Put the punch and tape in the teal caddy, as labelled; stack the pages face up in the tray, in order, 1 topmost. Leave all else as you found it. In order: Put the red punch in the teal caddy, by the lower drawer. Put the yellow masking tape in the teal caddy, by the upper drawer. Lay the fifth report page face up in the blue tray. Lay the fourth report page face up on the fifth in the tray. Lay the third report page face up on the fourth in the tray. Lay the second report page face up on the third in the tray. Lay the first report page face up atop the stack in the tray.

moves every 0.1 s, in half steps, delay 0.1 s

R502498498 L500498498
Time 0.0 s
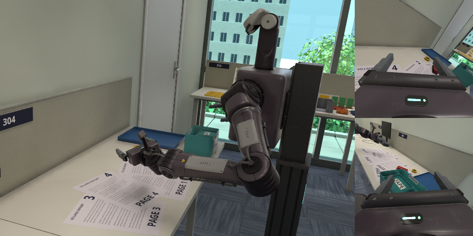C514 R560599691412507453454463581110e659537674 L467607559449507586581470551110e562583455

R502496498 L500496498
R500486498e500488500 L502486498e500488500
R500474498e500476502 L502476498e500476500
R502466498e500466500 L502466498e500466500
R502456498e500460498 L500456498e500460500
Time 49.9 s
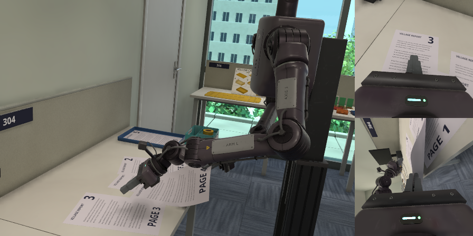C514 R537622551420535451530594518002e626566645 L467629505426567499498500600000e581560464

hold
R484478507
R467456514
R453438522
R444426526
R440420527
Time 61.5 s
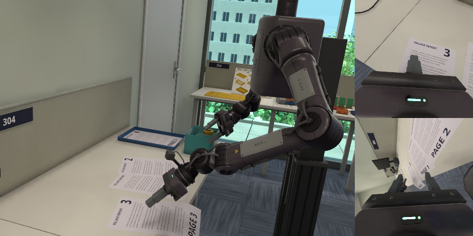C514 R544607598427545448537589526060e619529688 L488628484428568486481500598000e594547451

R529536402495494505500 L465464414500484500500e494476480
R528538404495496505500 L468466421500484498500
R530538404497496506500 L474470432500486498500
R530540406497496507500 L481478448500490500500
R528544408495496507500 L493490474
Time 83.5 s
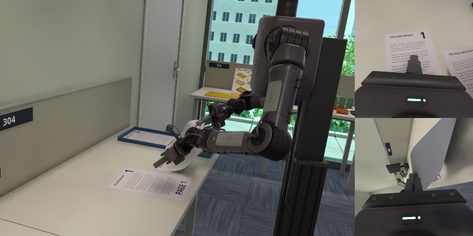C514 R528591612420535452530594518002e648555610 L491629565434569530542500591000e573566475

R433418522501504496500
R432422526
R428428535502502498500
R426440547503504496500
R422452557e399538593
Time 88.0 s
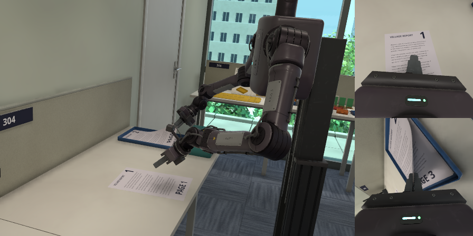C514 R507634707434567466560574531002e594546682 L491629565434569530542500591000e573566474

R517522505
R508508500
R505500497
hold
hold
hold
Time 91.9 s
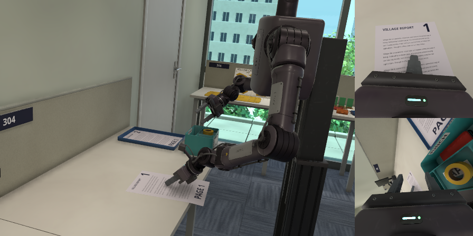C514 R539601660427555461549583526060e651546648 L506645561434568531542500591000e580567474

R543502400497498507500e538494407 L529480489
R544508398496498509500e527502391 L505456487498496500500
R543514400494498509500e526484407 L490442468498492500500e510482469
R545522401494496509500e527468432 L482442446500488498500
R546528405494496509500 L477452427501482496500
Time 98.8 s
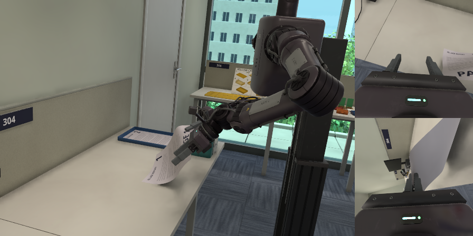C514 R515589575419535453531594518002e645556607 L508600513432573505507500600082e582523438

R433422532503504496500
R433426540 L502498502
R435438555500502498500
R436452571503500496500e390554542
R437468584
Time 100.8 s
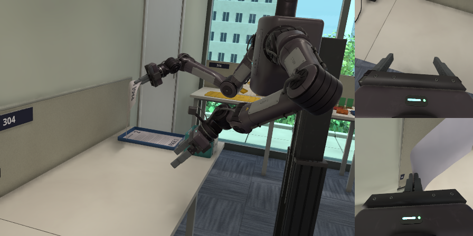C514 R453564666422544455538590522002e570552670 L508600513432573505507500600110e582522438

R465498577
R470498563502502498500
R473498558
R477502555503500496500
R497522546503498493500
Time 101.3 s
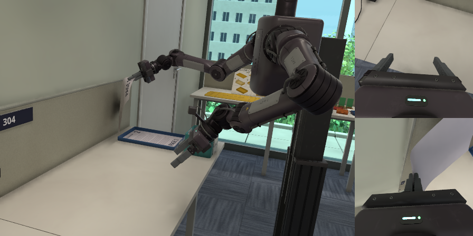C514 R443564686423545455539589523002e555533676 L508600513432573505507500600110e582522438

R520544536506498489500
R547546521506498489500
R568536507508496489500
R586532498508494487500
R594526497507494487500e583538524
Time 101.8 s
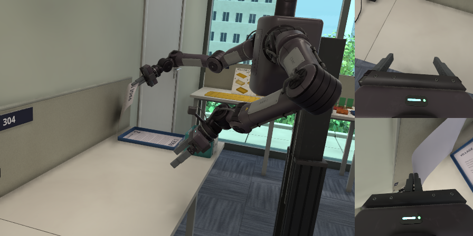C514 R453574693429555456546584530002e562535679 L508600513432573505507500600110e582522438

R591532501507496487500e586518530
R583546503508496487500e578500531
R571558509506498489500e563496522
R561566513506502491500
R556570517505504495500
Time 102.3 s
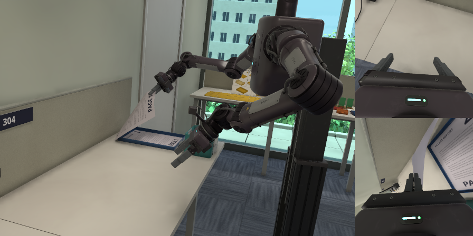C514 R475587695437565458554576536002e583537686 L508600513432573505507500600110e582522438

R556568519503504496500
R556566519503504496500
R556566517503504496500
R552566516500504498500
R546564515500504500500
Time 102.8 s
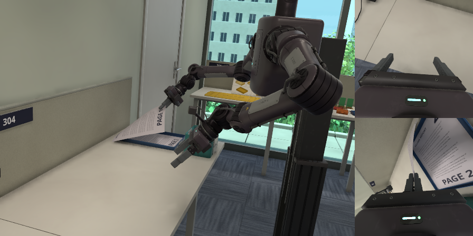C514 R490607700438568462558573536002e592541685 L508600513432573505507500600110e582522438

R542562514500504500500
R540562514500506500500
R538558513500506502500
R535552511500504502500
R533546510502504500500
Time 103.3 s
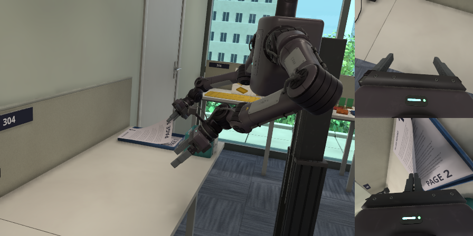C514 R500624705435567464559574532002e594544683 L508600513432573505507500600110e582522438

R531544510500504500500
R531540510500504500500
R527536509500504500500
R521528506
R512512502
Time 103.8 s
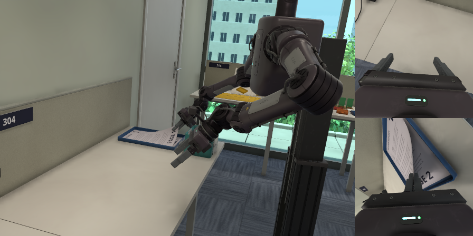C514 R508636708434567466560574530002e592546682 L508600513432573505507500600110e582522438

R504502499500502500500
hold
hold
hold
hold
hold
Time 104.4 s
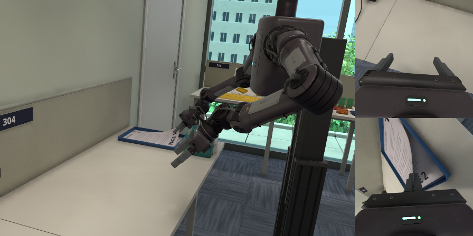C514 R509637708434567467560574530002e592547681 L508600513432573505507500600110e582522438

R501496494 L503500496
hold
R503496496 L503500496
hold
hold
R502498498502500500520
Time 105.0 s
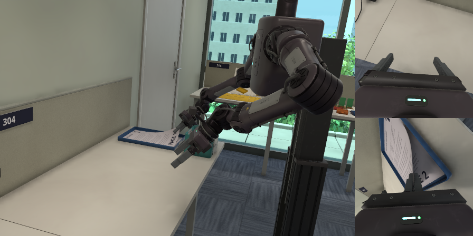C514 R509637708434567467560574530002e593547681 L508600513432573505507500600110e582522438

hold
hold
hold
hold
hold
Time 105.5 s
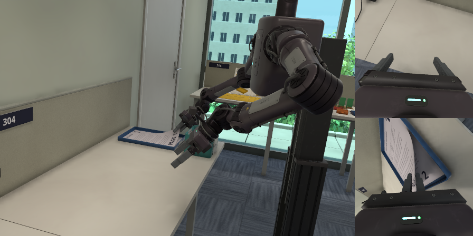C514 R509637708434567467560574530022e594547681 L508600513432573505507500600110e582522438

R502496498
R515482505
R532466512e533492506
R547452519
R555444523500500502540
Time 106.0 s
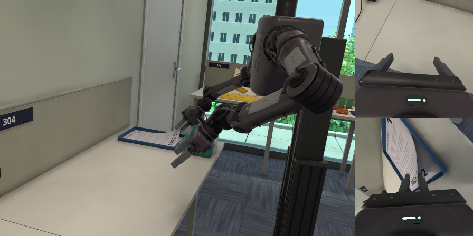C514 R515631710434567467560574530022e601545682 L508600513432573505507500600110e582522438

R554430516500500502540
R548420505498500500540
R544410494500498500540
R541404487500498500540e569480489
R541404485500500500540
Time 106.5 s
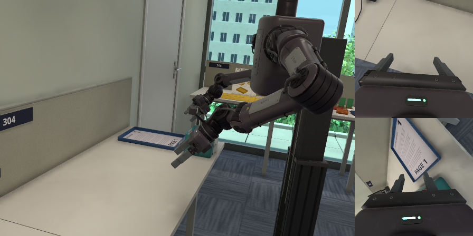C514 R528608712434567467560574531062e622538683 L508600513432573505507500600110e582522438

R539406485498500500540
R533420488498500502540
R526438491500500502537e534476494
R516462493e522476500
R507484495
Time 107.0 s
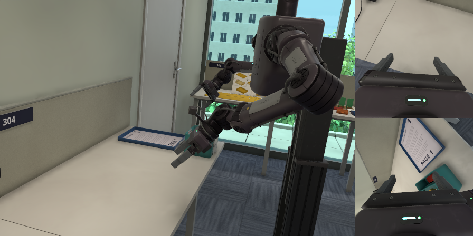C514 R536590709434567467560574531102e633532680 L508600513432573505507500600110e582522438

R500494498
hold
hold
hold
hold
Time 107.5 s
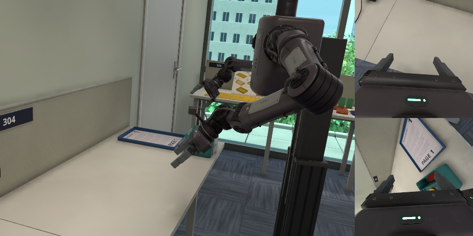C514 R536589710434567467560574530110e633532680 L508600513432573505507500600110e582522438

hold
hold
hold
hold
hold
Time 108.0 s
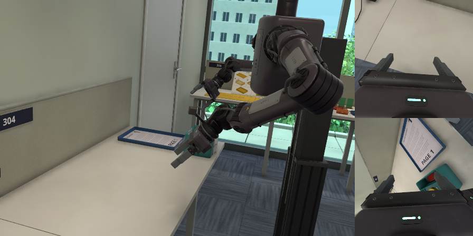C514 R536589710434567467560574530110e633532680 L508600513432573505507500600110e582522438

done
